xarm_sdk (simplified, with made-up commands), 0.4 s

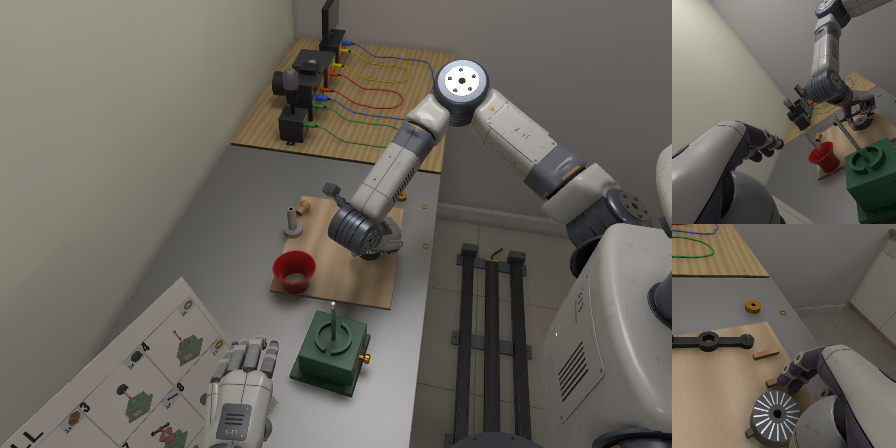R 469 -292 39, 24 -24 -94, -69 -73 0, 63, tips 15 8 125, 23 86 126, 6 86 126, -10 40 66, -21 39 60. L 538 150 204, 10 -57 -82, -15 81 -57, 96, tips 15 12 123, 21 -106 124, 4 -106 125, -13 -107 122, -28 -104 102. Base. Camera 375 408 835, 17 -67 -72, -97 -24 0
right.set_servo_cartesian([469.3, -292.4, 39.0, 179.8, -19.8, -43.3])
right.set_gripper_position(560)
right.move_thumb(15.0, 7.5, 124.6)
right.move_index(23.5, 85.6, 125.6)
right.move_middle(6.3, 85.9, 125.5)
right.move_ring(-9.9, 40.4, 66.2)
right.move_little(-21.3, 38.6, 60.0)
left.set_servo_cartesian([538.5, 149.6, 204.0, -144.9, 0.0, -169.7])
left.set_gripper_position(850)
left.move_thumb(15.1, 12.0, 123.1)
left.move_index(21.1, -105.7, 124.2)
left.move_middle(4.0, -106.2, 125.3)
left.move_ring(-12.5, -106.9, 121.5)
left.move_little(-28.1, -104.4, 102.2)
base.move(0.0, 0.0, 0.0)

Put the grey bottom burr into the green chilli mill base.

right.set_servo_cartesian([469.1, -292.2, 29.8, 179.9, -19.8, -43.3])
right.set_gripper_position(462)
right.move_thumb(15.1, 13.2, 124.6)
right.move_index(23.4, 79.3, 125.6)
right.move_middle(6.3, 78.6, 125.6)
right.move_ring(-10.0, 40.5, 66.2)
right.move_little(-21.1, 38.6, 60.1)
left.set_servo_cartesian([538.1, 149.6, 204.3, -144.9, 0.1, -169.7])
